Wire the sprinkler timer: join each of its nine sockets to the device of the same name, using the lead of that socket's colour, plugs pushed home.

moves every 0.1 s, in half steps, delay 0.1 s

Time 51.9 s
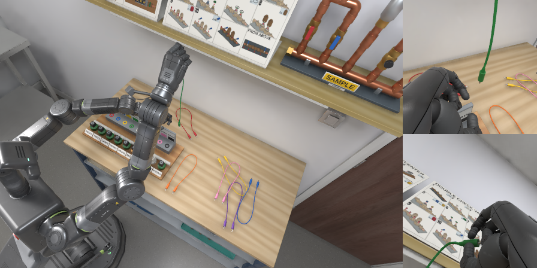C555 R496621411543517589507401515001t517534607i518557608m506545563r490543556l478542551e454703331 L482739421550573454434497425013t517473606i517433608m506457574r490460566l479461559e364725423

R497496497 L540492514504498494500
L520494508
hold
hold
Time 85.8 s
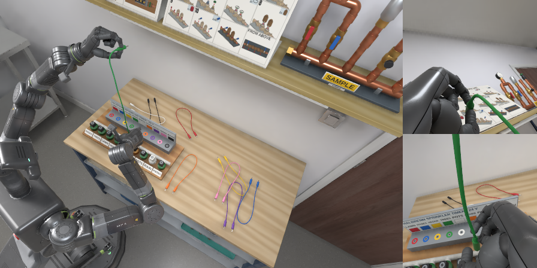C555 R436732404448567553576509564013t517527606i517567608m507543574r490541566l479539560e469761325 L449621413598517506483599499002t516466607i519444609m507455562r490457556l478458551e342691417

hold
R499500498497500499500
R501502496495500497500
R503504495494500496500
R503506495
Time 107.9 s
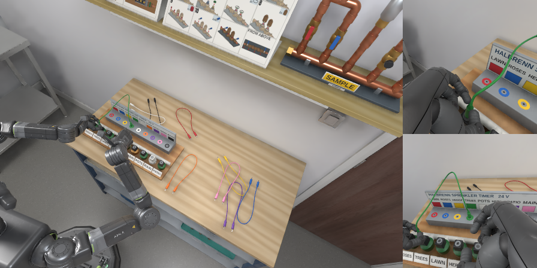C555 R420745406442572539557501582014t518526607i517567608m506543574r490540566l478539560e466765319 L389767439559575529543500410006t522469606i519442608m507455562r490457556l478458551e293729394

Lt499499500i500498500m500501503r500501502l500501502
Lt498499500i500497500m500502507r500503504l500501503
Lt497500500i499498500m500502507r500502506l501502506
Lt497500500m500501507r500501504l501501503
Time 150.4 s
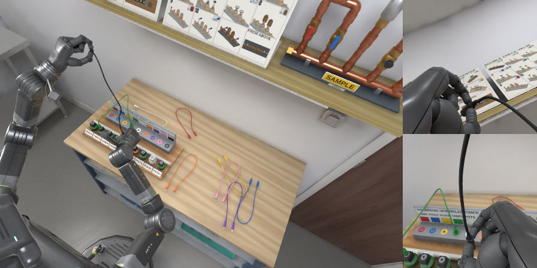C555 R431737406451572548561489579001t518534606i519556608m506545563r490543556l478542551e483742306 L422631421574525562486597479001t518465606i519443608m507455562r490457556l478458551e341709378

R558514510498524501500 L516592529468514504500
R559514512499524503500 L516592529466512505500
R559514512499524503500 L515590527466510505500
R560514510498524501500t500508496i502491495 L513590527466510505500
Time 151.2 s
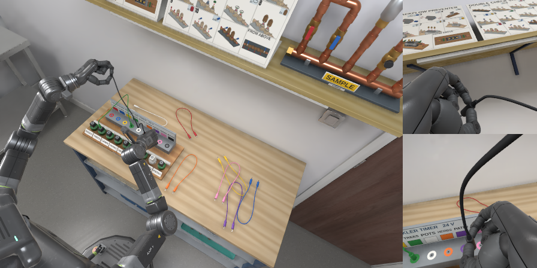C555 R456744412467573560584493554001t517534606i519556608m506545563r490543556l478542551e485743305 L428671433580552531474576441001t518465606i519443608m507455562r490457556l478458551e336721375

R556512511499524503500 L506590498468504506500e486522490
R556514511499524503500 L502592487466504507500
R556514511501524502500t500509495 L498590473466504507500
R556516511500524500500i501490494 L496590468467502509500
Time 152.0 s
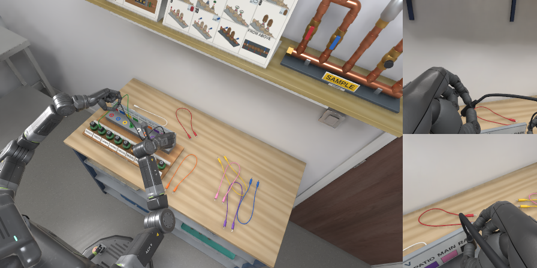C555 R478752418487573567597496523001t517534606i518556608m506545563r490543556l478542551e482741307 L428711426574567499465538414001t518465606i519443608m507455562r490457556l478458551e328732369

R506546498501516502500e496494508 L496592461470498510500
R503542497500512500500e500492506 L494590464470496512500
R501540497e501494504 L495586466472496511500
R501534497500502500500e500498500 L496580470476496510500
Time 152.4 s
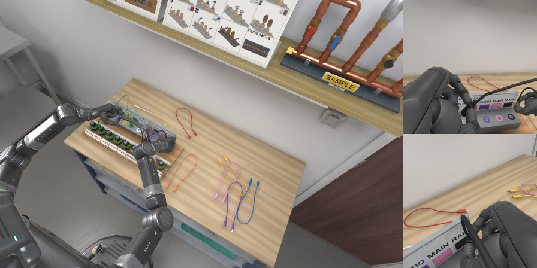C555 R480762418495573568599497511001t517534606i519556608m506545563r490543556l478542551e481741308 L426730418569571485465515408001t518465606i519443608m507455562r490457556l478458551e324737366

R501530496 L498570475484498508500
R501524496 L499552484489498506500
R501518496 L499536490
R499508498 L500518494
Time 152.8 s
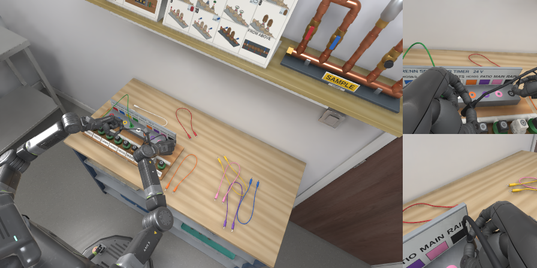C555 R480769418495573568599497510001t517534606i519556608m506545563r490543556l478542551e480742307 L425745413566572478467501406001t518465606i519443608m507455562r490457556l478458551e322741362

R499502498 L501508496
hold
hold
hold
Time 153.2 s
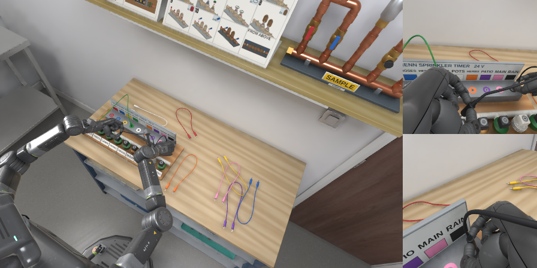C555 R480770418495573568599497510001t517534606i519556608m506545563r490543556l478542551e480743307 L425748413566572477467500406001t518465606i519443608m507455562r490457556l478458551e322742362

hold
L501496497
hold
L501496497
hold
L501496497
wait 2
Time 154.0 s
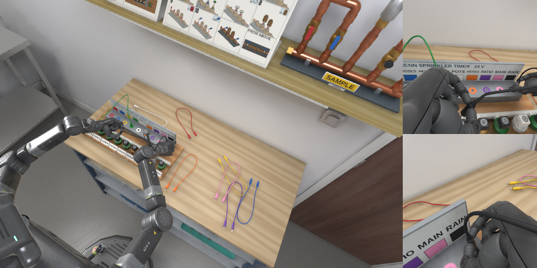C555 R480770418495573568599497510001t517534606i519556608m506545563r490543556l478542551e480743307 L425748413566572477467500406001t518465606i519443608m507455562r490457556l478458551e322742362

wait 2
R501504504
R501512508e493488511
R500512506501502502500e497486511
R500506500e502488506
R501506497e503492503
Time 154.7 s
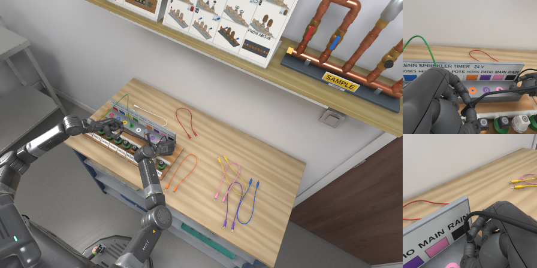C555 R480772420495573568600497510001t517534606i519556608m506545563r490543556l478542551e479741308 L425748413566572477467500406001t518465606i519443608m507455562r490457556l478458551e322742362

R503504497e503492503
R503504495e503492503
R501500497e503492503
Re501494504
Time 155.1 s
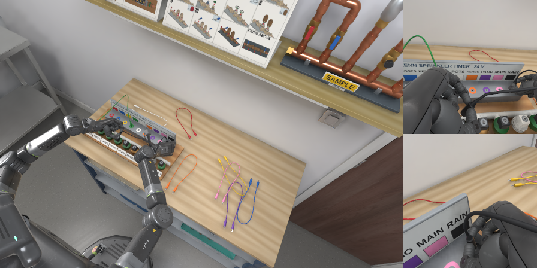C555 R481774420495573568600498509001t517534606i519556608m506545563r490543556l478542551e480739309 L425748413566572477467500406001t518465606i519443608m507455562r490457556l478458551e322742362

hold
hold
Rt502510495
hold
R501500496498500501500i502489493
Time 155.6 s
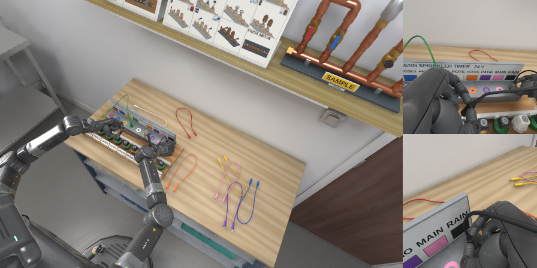C555 R481774420495573568600498509001t517534606i519556608m506545563r490543556l478542551e481739309 L425748413566572477467500406001t518465606i519443608m507455562r490457556l478458551e322742362

R500500494494500500500t502511495
R500500494491500499500e501482508
R503498495489500499500t501512494i499489493
Rt502512494
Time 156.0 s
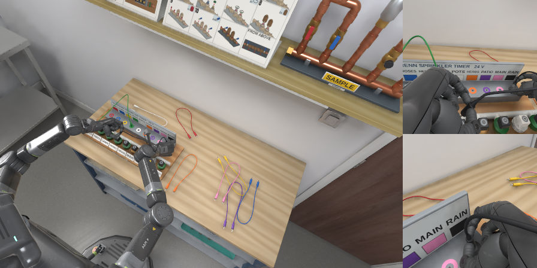C555 R480774419496576565600498509001t517535606i523555608m506545563r490543556l478542551e481737310 L425748413566572477467500406001t518465606i519443608m507455562r490457556l478458551e322742362

R503498495496500501500
hold
hold
L501496496
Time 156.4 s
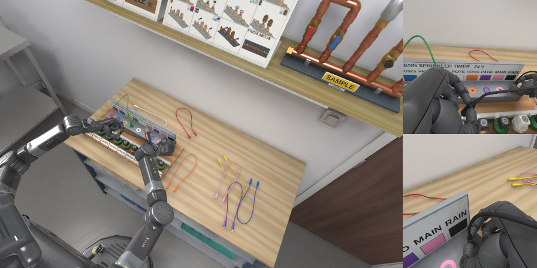C555 R481774419495578563600499509001t518534606i520556608m506545563r490543556l478542551e481736310 L425748413566572477467500406001t518465606i519443608m507455562r490457556l478458551e322742362

hold
hold
R501506496508500499500 Lt499495498i501505498
R500512494513498502500
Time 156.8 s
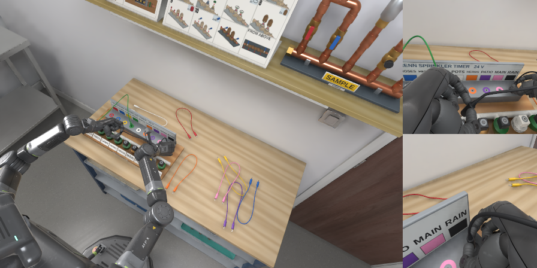C555 R481774419495577563600499509001t518534606i520556608m506545563r490543556l478542551e481736310 L425748413566572477467500406001t518465606i519443608m507455562r490457556l478458551e322742362

R502516493511498501500
R502516493504500501500
R500518494
R499520496e496502499
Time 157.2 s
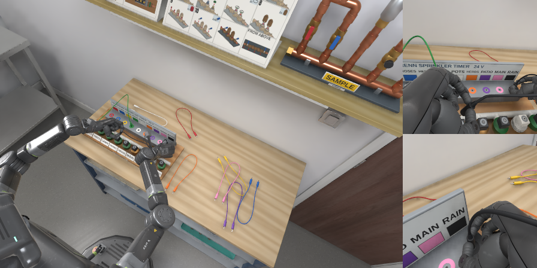C555 R481776418495573568599498510001t519535605i520556608m506545563r490543556l478542551e482739308 L425748413566572477467500406001t517465606i519443608m507455562r490457556l478458551e322742362

R501520496e496502501
R502518493t500510496e499504498
hold
hold
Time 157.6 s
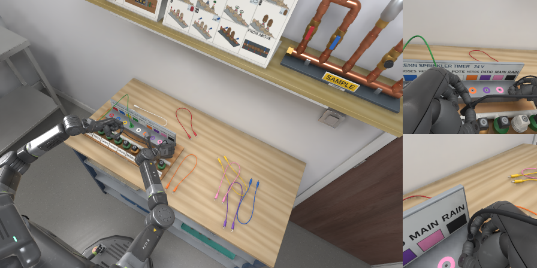C555 R480778419495573568599498510000t520535605i520556608m506545563r490543556l478542551e482739308 L425748413566572477467500406001t517465606i519443608m507455562r490457556l478458551e322742362

hold
R501506496500500500500t499505498i500493496
R499500496t499500500i500499500
R500498494t500499500i500501500 L509496495499496498500
R501498489t500498500i500501500 L518494492497490499500
R503494482t500497500i500502499 L532494487497482497500
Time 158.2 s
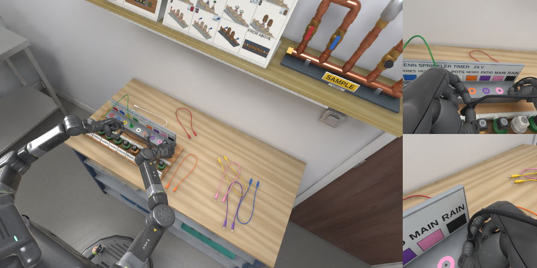C555 R480778418495573568599498510002t520534605i519558609m506545563r490543556l478542551e483739308 L426748413567571478469500405001t517465606i519443608m507455562r490457556l478458551e322743362

R503486478t500497500i500502499 L545490483498476494500
R503474472t499492501i500510500m500499504r500500503l500499503 L558490477497470492500
R503464465t498495501i499508500m500498507r500499503 L565488474497466491500e564530502
R506454460500498500500m500499508r500498507l501498506 L568488476497464491500e576530500
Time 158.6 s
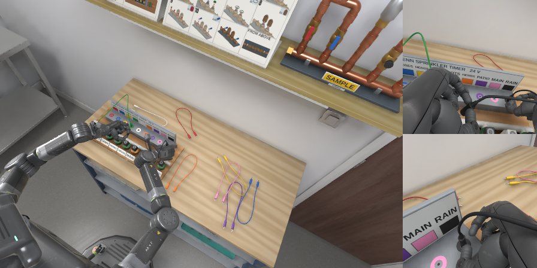C555 R481774414495573568599498510011t519528605i519564608m506544565r490542557l478541552e487740305 L436746410573568489487499401001t517465606i519443608m507455562r490457556l478458551e330747362

R508446460500494500500i499501500m500500506r500499504l500499504 L570488477499462490500e587532496
R510442454500488500500m500500505r500499503l500500503 L572488474498462488500
R515446451501480502500t499500500i499500500r500500502l500500502 L570488475498462488500
R520454445501474502500m500500502e572486443 L570488475499462490500
